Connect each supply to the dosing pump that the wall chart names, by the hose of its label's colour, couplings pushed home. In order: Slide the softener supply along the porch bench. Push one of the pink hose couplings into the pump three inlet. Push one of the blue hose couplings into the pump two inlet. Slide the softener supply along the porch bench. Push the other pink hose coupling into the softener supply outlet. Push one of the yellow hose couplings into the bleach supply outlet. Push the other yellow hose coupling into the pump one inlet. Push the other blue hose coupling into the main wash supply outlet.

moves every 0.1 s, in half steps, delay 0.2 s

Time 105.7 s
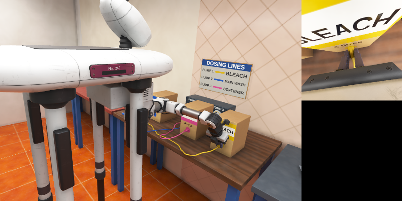C517 R607643494540584536567500426016e521596539

hold
hold
hold
hold
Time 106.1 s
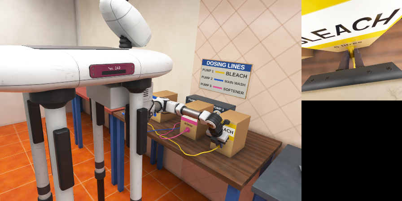C517 R607643494540584537567500426017e521596538

hold
R498494499
R495482496
R483466502500494497500
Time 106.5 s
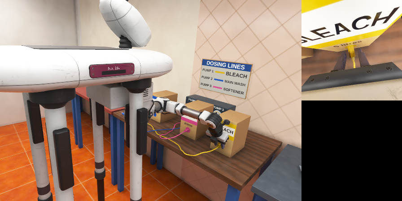C517 R606643494540584537567501426034e521596538

R463454516500480497500e485454511
R441454534501468498500e471420520
R425462550501466498500
R413476565502466501500e426432524
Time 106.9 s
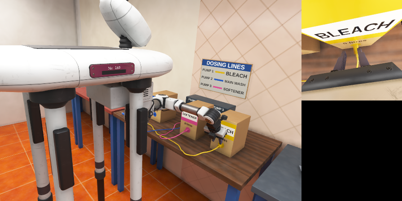C517 R601635496537584540574499433034e520591540

R405488577502468501500e408414520
R402492585502470501500e391430516
R402496588500472500500e379468512
R404500589500474500500e374488505
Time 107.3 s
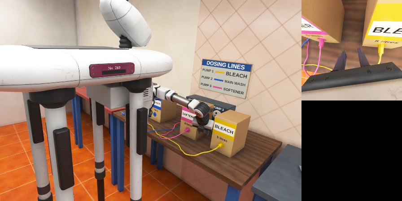C517 R582631511527583549588500452034e505575544

R404500589502476501500e376496496
R405500587502476501500
R405500587502476501500
R404500589502476501500
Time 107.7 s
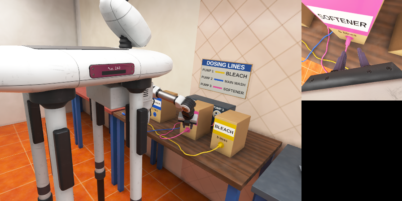C517 R562630529517583553595500469034e478571545

R404500589500478500500
R404502589500478500500
R406504589502478501500
R408506590502478501500
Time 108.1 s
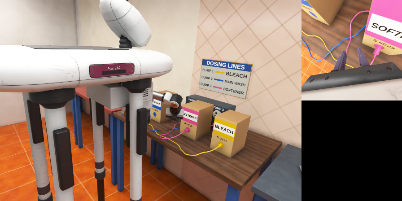C517 R542630548508583555599500486034e453571539

R406508589502478501500
R406506589500478500500
R408504590500478500500e449496461
R408504590502476501500
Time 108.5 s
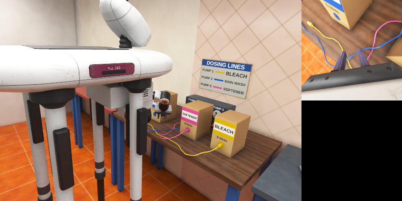C517 R522632567499582557600500502034e435571529

R406504589503474500500
R408508587503474500500
R406512589503472500500
R411518590502470501500
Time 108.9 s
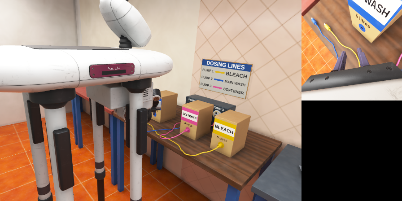C517 R502633587489582556598500520034e426572522

R410526587502468501500
R418534580503466500500
R426540571503460500500
R447534552502462501500
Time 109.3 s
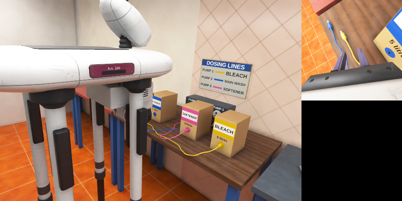C517 R480639607474582552590500544034e425577522

R473522527502472501500
R491510508503484500500
hold
hold
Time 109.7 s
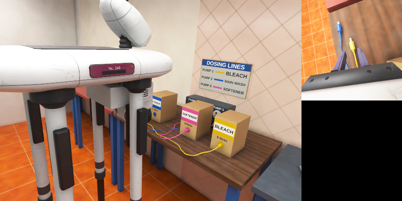C517 R473644615464581546579500561034e429580526

hold
R502500501
R500500503
R497508510500498500500
R492518516
R487532523500496500500
